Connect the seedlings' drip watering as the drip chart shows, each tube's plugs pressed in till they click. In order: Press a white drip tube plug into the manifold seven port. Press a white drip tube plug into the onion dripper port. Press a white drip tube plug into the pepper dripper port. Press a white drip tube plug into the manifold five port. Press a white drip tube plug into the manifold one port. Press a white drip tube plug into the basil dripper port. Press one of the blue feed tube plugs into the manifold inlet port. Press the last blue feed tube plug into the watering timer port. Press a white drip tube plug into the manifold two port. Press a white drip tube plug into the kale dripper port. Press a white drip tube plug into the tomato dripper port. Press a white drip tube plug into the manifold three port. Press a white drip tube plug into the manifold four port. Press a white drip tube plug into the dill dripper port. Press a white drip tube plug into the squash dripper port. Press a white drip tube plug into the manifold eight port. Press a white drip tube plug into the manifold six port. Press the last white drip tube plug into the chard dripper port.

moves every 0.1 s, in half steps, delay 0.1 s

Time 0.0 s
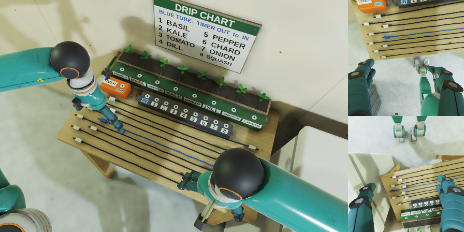C562 R525641271501600500416500554126t500425646i512574647m488574647e588596233 L452648328500600500584500446126t500575645i512426647m488426647e380603311

hold
R500494500 L500494500
R500482500e499504508 L500482500e501492502
R499466498502500499500e497498510 L499464498502500499500e500480503
R499452498e495482506 L499452498e500468500
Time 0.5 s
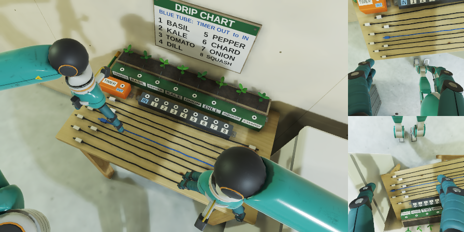C562 R525638271501600501416500554126t500425646i512574647m488574647e587596233 L452645328500600500584500446126t500575645i512426647m488426647e380602311

R499442498502500499500e491472502 L499442498502500499500e503466500
R499452498e492472499 L500450500e504470502
R500458500502500499500e492468493 L500458500e503468500
R500460500e493464490 L500460500e500464497
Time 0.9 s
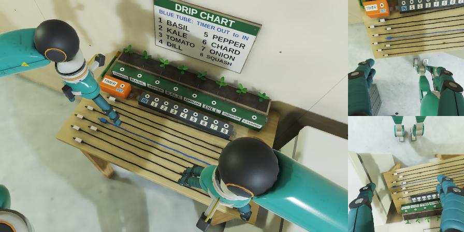C562 R524627271501600502416500554126t500425646i512574647m488574647e586591234 L451634328501600501584500446126t500575645i512426647m488426647e380595311

R499462498e492466489 L499460498503500500500e500466497
R499460498e490464487 L499460498e502466496
R500458500e490460483 L500460500e501466494
R500462500e487466482 L500462500e504470495
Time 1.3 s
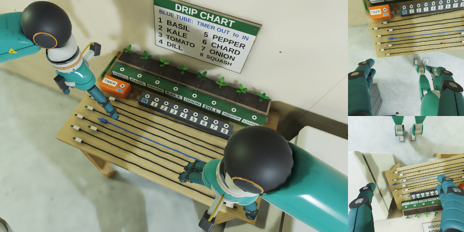C562 R524618271502600502416500554126t500425646i512574647m488574647e584583231 L451624328501600502584501446126t500575645i512426647m488426647e380588311

R500462500e484466479 L500460500e505472494
R501470502e484472475 L501470502498500501500e507478492
R502488503498500501500e485486476 L501490502497500502500e510488493
R504504505497500502500e490506490 L502506503497500502500e510504500
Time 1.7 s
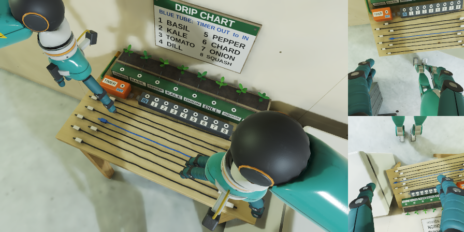C562 R524610271502600502416500554126t500425646i512574647m488574647e581576227 L451617327501600501584500445126t500575645i512426647m488426647e382582310

R502510503 L502510503497500502500
hold
L500492500
hold
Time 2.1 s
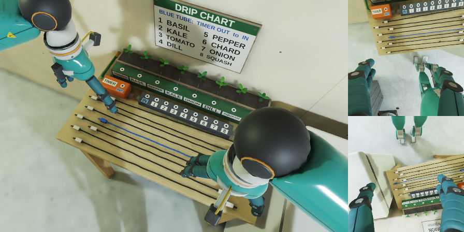C562 R525612271500600500416500554126t500425646i512574647m488574647e580577226 L452619328499600499584500446126t500575645i512426647m488426647e383583310

hold
B505504504
B514511510
B524519517
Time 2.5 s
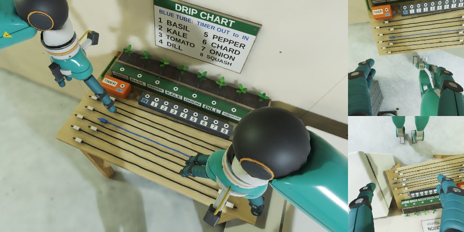C562 R524611272501600501415500553126t500425646i512574647m488574647e579577227 L451618329499600500584501446126t500575645i512426647m488426647e383583310

B532526523
B537531527
B539533529
B539533530
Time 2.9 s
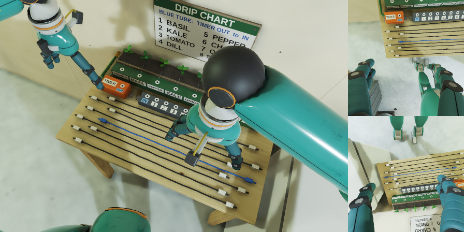C562 R515611299500600501411500546126t500425646i512574647m488574647e574577258 L437618349499600500588500453126t500575645i512426647m488426647e370583324

B537531528
B533527524
B525521518
B516513512
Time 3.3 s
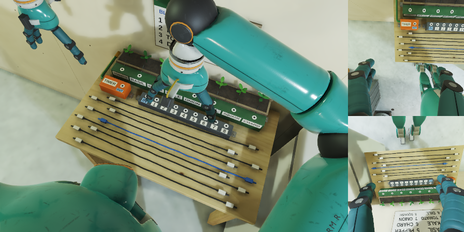C562 R505612321501600500408500539126t500425646i512574647m488574647e567577284 L424619365500600499592500460126t500575645i512426647m488426647e359583335

hold
hold
hold
hold
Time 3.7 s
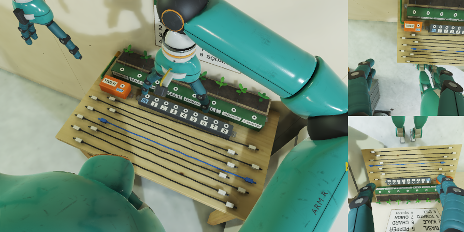C562 R504611322501600501408500538126t500425646i512574647m488574647e566577287 L422618366500600500592500461126t500575645i512426647m488426647e358583336

hold
hold
hold
hold
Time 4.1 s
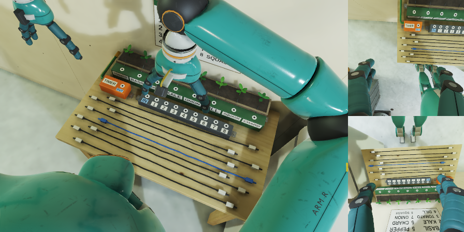C562 R504611322501600501408500538126t500425646i512574647m488574647e566577287 L422618366499600500592500461126t500575645i512426647m488426647e358583336

R505508496497494500500t500508500i500492500m500492500 L500506497501496502500t500492500i500509500m500509500
R511518492494488499500t500512500i500488500m500488500e510496490 L498516494504494502500t500488500i500512500m500512500e492492493
R518530484490482497500t500511500i500489500m500489500e517488482 L499528488508488504500t500489500i500511500m500511500e489486488
R525536476488474497500t500509499i500490499m500490499e520482477 L498532481510484507500t500491499i500511499m500511499e490492490
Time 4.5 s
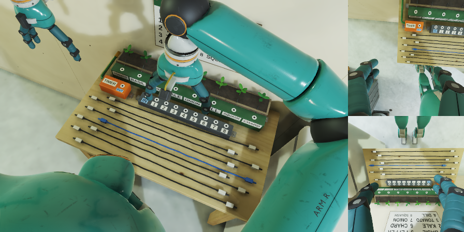C562 R506615321502600497405502531110t500436646i512563647m488563647e568576285 L422621365498600503594503465110t500565646i512437647m488437647e356581335

R530544473483468498500t500507500i500489500m500489500e520484477 L499540478512482509500t500493500i500511500m500511500e494502495
R531546471483466498500t500506500i500489500m500489500e518496481 L499544478512480509500t500494500i500511500m500511500
R532548473483466498500t500506500i500488500m500488500e518516487 L497544480512480509500t500494500i500512500m500512500
R531548471483466498500t500507500i500489500m500489500e516514491 L497544480513480508500t500493500i500512500m500512500
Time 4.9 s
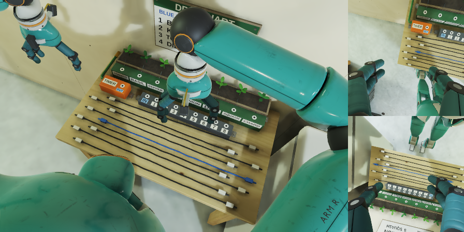C562 R512623315505599487401506509093t500442646i512552647m488552647e571574282 L422629361491599510597511478093t500558646i512448647m488448647e355582334

R531548471483468498500t500507500i500489500m500489500e513506490 L499544478513480508500t500493500i500512500m500512500
R531548471483468498500t500508500i500488500m500488500e511512492 L499544478512480509500t500492500i500512500m500512500
R531546471485466496500t500508500i500488500m500488500 L499542478512480509500t500491500i500512500m500512500
R533550470484466495500t500509500i500488500m500488500e508516497 L499544478512480509500t500491500i500512500m500512500
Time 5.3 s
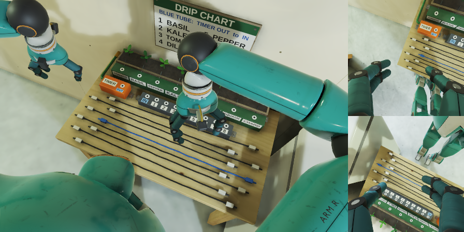C562 R519634309511597477402508484071t500451646i512539647m488539647e574577280 L421639357483597517598518494071t500549646i512462647m488462647e356585336

R531550471482466496500t500509500i500488500m500488500e505504496 L499544478512480509500t500491500i500512500m500512500
R530548473483466498500t500509500i500495500m500495500e505510496 L497544480514480509500t500491500i500505500m500505500
R528546471485466496500t500511500i500494500m500494500e506520498 L497544480514480509500t500489500i500505500m500505500
R530550470483466498500t500512500e504516499 L499546478512478509500t500488500e527524520
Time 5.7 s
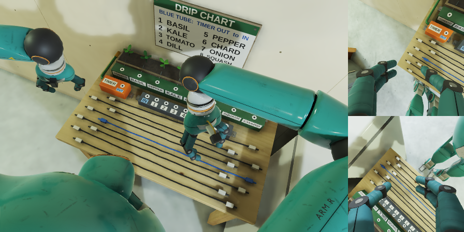C562 R525644302521593469409506459050t500461646i512528647m488528647e575580279 L420648352474594524596524511049t500539646i512473647m488473647e360590339

R531548471483466498500t500505500i500498500m500498500e501504502 L500544480512478509500t500498500i500502500m500502500e530514520
R531548471485466496500t500508498i500492498m500492498e500508500 L498542481512480509500t500492498i500508498m500508498e533510520
R530550470485466496500t500504500i500499500m500499500 L499544478512480509500t500496500i500501500m500501500e536514521
R530548470483466498500t500509498i500494499m500494499 L499544478513480508500t500490498i500506499m500506499e538516521
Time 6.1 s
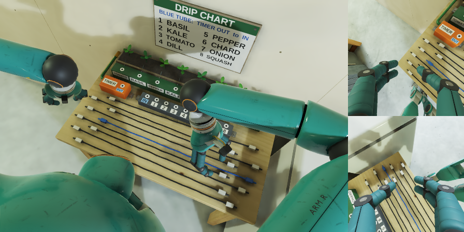C562 R532655296531588464423502436035t500471645i512523646m488523646e576583279 L419658348464589527592528528036t500530645i512477646m488477646e366594343

R530548470482466496500t500516495i500490497m500490497 L499546478513480508500t500482495i500511497m500511497e540516520
R530548470484468495500t500500501i500503500m500502500e498516504 L497546480512480509500t500499500i500497500m500497500e544518519
R531546471485468496500t500496502i500505501m500505501e494504505 L498542481513480510500e546518518
R530548470483466498500t500492503e496512505 L497544480512480509500t500509503i500491502m500491502e548520517
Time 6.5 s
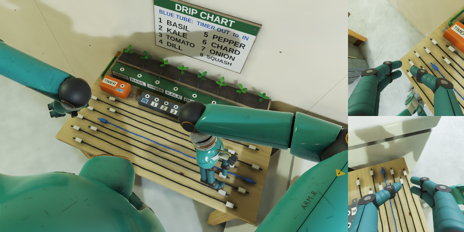C562 R539665290543582463441494420022t500480644i512519645m488519645e576588279 L419667343454584529584530544020t500519643i512482645m488482645e375598347

R530550470483466498500e498524504 L500544480513480508500e549520515
R530550470483466498500 L500546480512480509500e551522514
R531548469485466496500 L500544480512480509500e551522511
R530548470485466496500 L497544480512480509500e550522510
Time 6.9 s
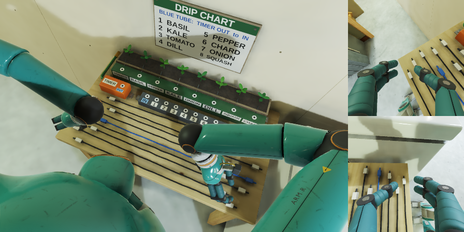C562 R547677282555576465465483408033t500474646i512524647m488524647e575595280 L418678339443577529573531561034t500526645i512475646m488475646e388603351

R527550472486470498500 L498546481510482507500e548520507
R522550476487474500500 L499548486509484506500e546520505
R515552486492480499500 L500550493508488504500e542518503
R507556492493486498500 L499556496505492504500e540518500
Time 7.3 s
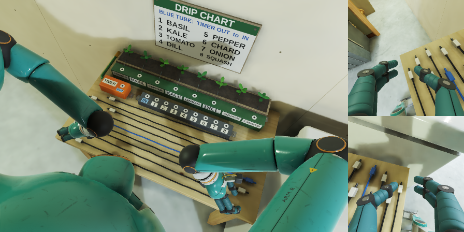C562 R552688278562572470484474405033t500474646i512525647m488525647e574602281 L417688335436572527564529571034t500526645i512475646m488475646e399608352

R503554498496492498500 L500554500504496502500e536514498
R499550498497494500500 L500550500503496500500e525520496
R499540498498496501500 L500540500e513522498
R500526500 L500526500
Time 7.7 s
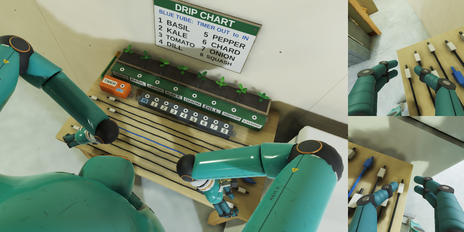C562 R552699277565571471488472405033t500474646i512524647m488524647e571610282 L417699335435571527561528574034t500526645i512475646m488475646e405612351

R500512500500498500500
hold
L500500500
hold
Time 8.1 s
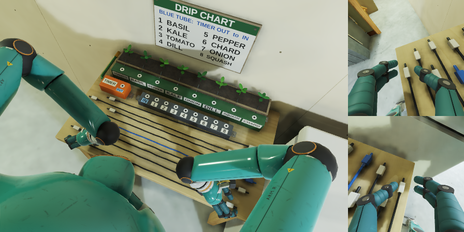C562 R552700277565571471489472405033t500474646i512524647m488524647e570611282 L417700335435571527561528574034t500526645i512475646m488475646e405613351

R500502503t500505500i500496500m500496500 L499502498t500496500i500504500m500504500
R499510506i500495500m500495500 L500512497t500495500i500505500m500505500
R498518511t500505500i500495500m500495500 L501522494
R500520510500498500500t500505500i500495500m500495500 L501524494t500495500i500505500m500505500
R499516506t500505500i500495500m500495500 L502522496t500495500i500505500m500505500
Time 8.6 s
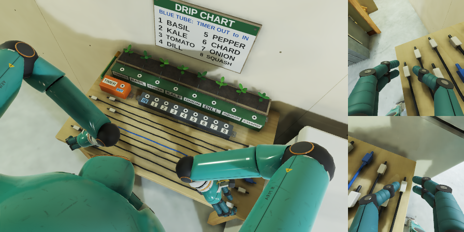C562 R552702278565571471489471405025t500479646i512521647m488521647e570613283 L417703335435571527561528574026t500522645i512479646m488479646e405615350

R498512501t500505500i500495500m500495500 L502516499t500495500i500505500m500505500
R500510500t500505500i500495500m500495500 L500510500t500495500i500505500m500505500
R501506502t500505500i500495500m500495500 L500506500t500495500i500505500m500505500
R500504500t500505500i500495500m500495500 L500504500t500495500i500505500m500505500
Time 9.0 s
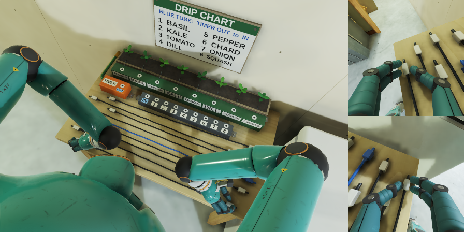C562 R552705279565570472490472405013t500485645i512515647m488515647e569615283 L418706334435571527561528574015t500516645i512484647m488484647e406618350

R499504498t500505500i500495500m500498500 L500504500t500495500i500505500m500505500
R499506498t500499500i500495500m500500499 Lt500501500i500505500m500501500
Ri500495500 Li500505500m500500499
Ri500495500m500499499 Li500505500
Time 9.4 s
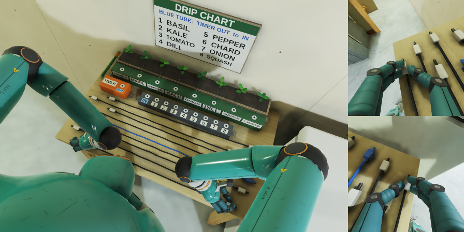C562 R552705280565571472490472405006t500489646i512510647m488515647e568615283 L418707334435571527561528574007t500512646i512490647m488487647e406618350

Rt500506498i500496498m500494498 Lt500501500i500503500m500501500
Rt500518492i500488493m500485494 Lt500488495i500509496m500510496
R499502498498500501500t500528484i500481488m500476489 L503500500t500476488i500517491m500519492
R497496500t500528482i500481488m500472486 L504496499t500469481i500524486m500525487
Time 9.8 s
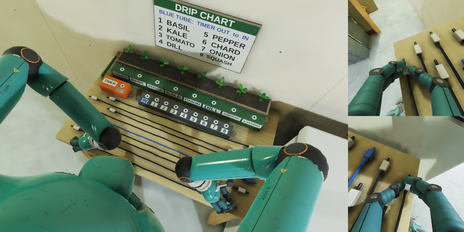C562 R552706280565571472489472404001t500491644i512503645m488515647e568615283 L418707334435571527561528574006t500513645i512492647m488487646e406618350

R497486500t500525484i500485491m500471486 L503486500i500520489m500526487
R500478500t500522486i500488493m500472486 L501478502500500500500t500477486i500512493
R501476502t500516491i500493496m500476489 L500476500t500484492i500506497m500524489
R500480500t500511495i500497499m500481492 L499482498t500490496i500502500m500520492
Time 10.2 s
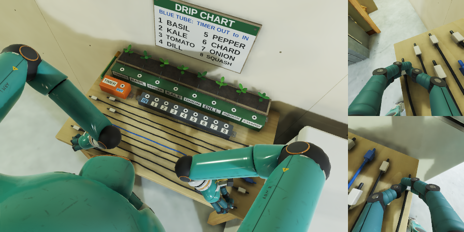C562 R552703279565571472490472405000t500494643i512498642m488516647e569613283 L418704334435571527561528574000t500507642i512503641m488486647e406617350

Rt500508496i500499500m500483493 L500490500t500493498i500500501m500517493
Lt500492497
R500500500t500509496 Lt500490496i500501499
hold
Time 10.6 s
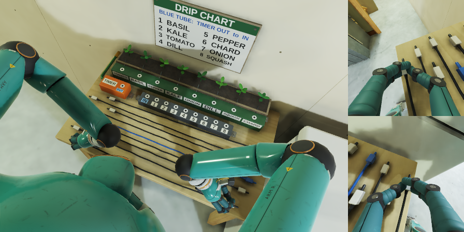C562 R552701280565571472490472405000t500493644i512499643m488515647e570611283 L418702334435571527561528574000t500509644i512502643m488486647e406615350

hold
L500500500
R501494504501502502500 L504494505499498498500
R505482514505508506500 L510480513497494492500
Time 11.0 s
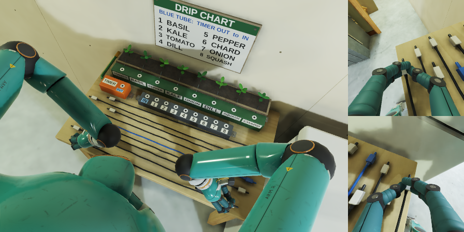C562 R552701280565571472490472405000t500492644i512499643m488515647e570611283 L418702334435571527561528574000t500509644i512502642m488486647e406615350

R510462527512516513500 L518460527494488482500
R517442542517524520500 L525436544491480472500
R521426554522532526500 L535420553489474463500t500489495i500502499m500518493
R521418557526536528500 L543416553487472460500
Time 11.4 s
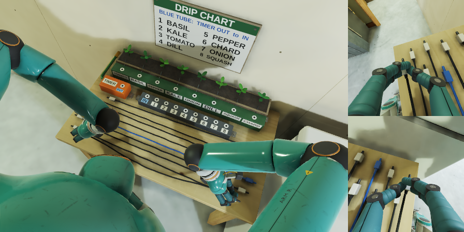C562 R553693285555578471481478404000t500492644i512499643m488515647e576602278 L422693340442579518558524578000t500509644i512501642m488486647e398605352

R517418555526538528500 L546416548487470460500
R512422549526538528500 L552420539487470460500
R507426545527536530500 L557426529489470458500
R501430542527536530500 L563432520487470457500e465466487
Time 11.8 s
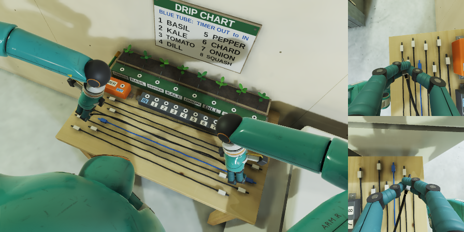C562 R557676297530593477459490409000t500492644i512499643m488515647e586587263 L433676349466594500546517587000t500509644i512502642m488486647e384591350

R496436538526538531500 L568436514486472458500m500518492
R491444534526538531500 L573444507486472458500
R487454535526536528500 L580454503489472458500
R485464536526534525500e509484458 L584462505490472460500t500486494i500505498m500520491
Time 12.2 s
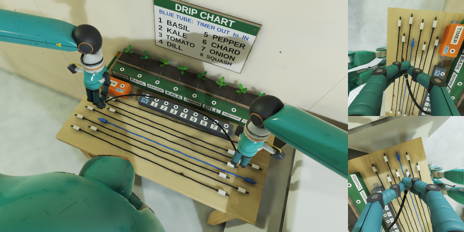C562 R555661306501600494434496425000t500492644i512499643m488515647e592580247 L450661352502599484528514595000t500509644i512502642m488487647e377586348

R486474541525530524500 L591472511492476463500t500483492i500507497m500523489
R488486547527524520500 L599482525497480467500
R490502553528520517500 L607490535501484469500t500488494i500503498m500519491
R489508556526518515500t500512495i500496499m500482493 L613494543503486470500t500485492i500505497m500522489
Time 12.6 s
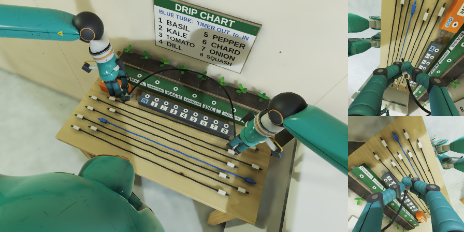C562 R552656315487598513422498438000t500492644i512499643m488515647e593579243 L469656354527595482517513598000t500509644i512503642m488486647e380588349

R489510558527518512500t500510496i500498499m500483493 L614496544506486471500t500482491i500507496m500524488
R488510557526518511500 L613496547507488472500t500479488i500509494m500527486
R489514556526516511500t500512494i500497498m500482492 L611502547508488474500t500477486i500511493m500529484
R491524557529514508500t500515492i500494497m500480491 L607512545511488474500t500474484i500513492m500531483
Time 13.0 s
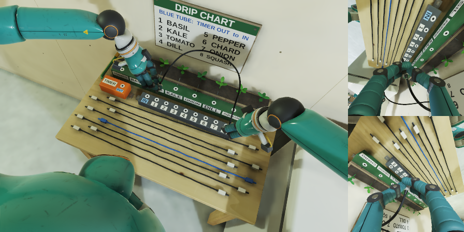C562 R549658328481592533414501449000t500492644i512499643m488515647e593582244 L494654363548587488509509599000t500509644i512503642m488487647e393595352

R498544557530512503500t500518490i500492495m500477489 L594532544516492475500e560536503
R502566556530506497500t500521488i500490494m500475488 L577560545522496479500m500532482
R504584552531502494500t500523486i500488493m500472486 L560584540527498482500
R507594545528500491500t500525484i500487492m500470484 L545594533529498486500
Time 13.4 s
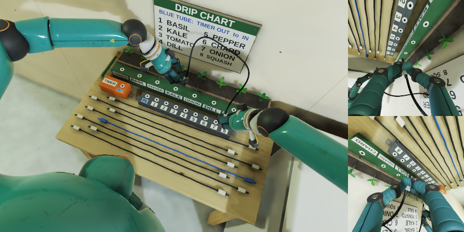C562 R549666341482583553410509457000t500493644i512498642m488515647e593591248 L515660372563578499504498600000t500508644i512505641m488487647e407603353

R505590534524500489500 L530588527527500490500
R504576519518500491500i500487492 L518576517518500494500
R503558508514500495500m500469484 L506560508512500496500
R501538502t500523486i500489493m500470485 L501540502509500498500t500476486i500511494m500531483
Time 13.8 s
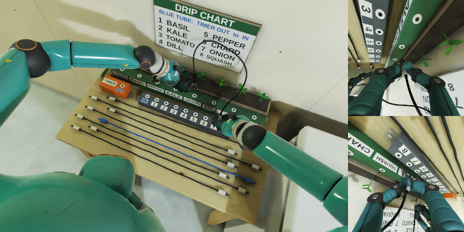C562 R550684349487573567411521459000t500494643i512497641m488515647e591609250 L523678378569571511503481598000t500508644i512505641m488487647e413615350

R500522500503502498500t500520489i500491495m500473487 L500524500t500482490i500507496m500527486
R500510500t500515493i500496498m500477490 Lt500488494i500502499m500523489
Rt500509496i500500501m500481492 Lt500491496i500499500m500520491
R500500500t500509496m500482492
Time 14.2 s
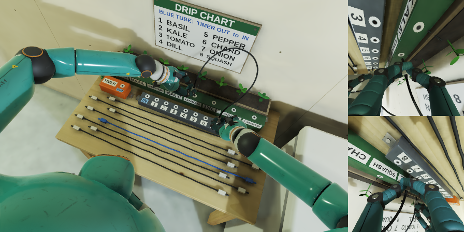C562 R550690349488571569411524461000t500493644i512497642m488515647e590616249 L523684379570570514502478597000t500509644i512504642m488487647e414618349

Rm500482493 Li500501500
hold
hold
R498504507500498497500 L504506499
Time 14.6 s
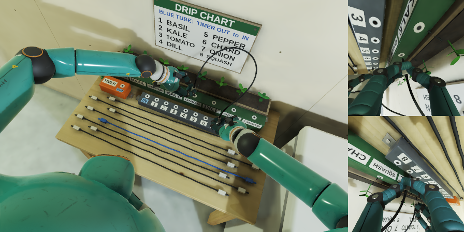C562 R550690349488571569411524461000t500492645i512498643m488515647e590616249 L523684379570570514502478597000t500510645i512503642m488487647e414618349

R497508512500498493500 L510510500
R497510512500500493500 L510514500
R499510508501500494500 L506512501
R500512503 L503512500
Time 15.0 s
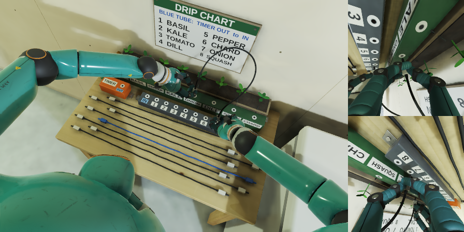C562 R550691351490571569412527460000t500492645i512498643m488515647e589617252 L524686379570570514503478597000t500510645i512503643m488487647e416620348

R500514500 L502512499
R500514500 L500512500
R500512500 L500514500
R500512500 L500514500
